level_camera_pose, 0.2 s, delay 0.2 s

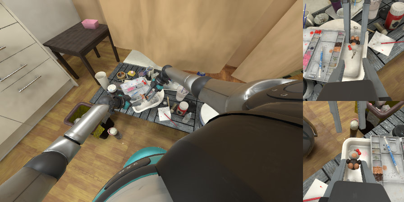R -29 582 400, -54 80 -27, -46 -1 89, 31. L -94 555 351, 48 73 49, 67 5 -74, 38. Head -27 57. Camera 748, 0 84 54, 100 0 0
R493645350446580473454499589031 L477639338548573549567505426038 E500500

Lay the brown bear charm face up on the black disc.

R517644352445583494491501600023 L469633323549573549567505426038
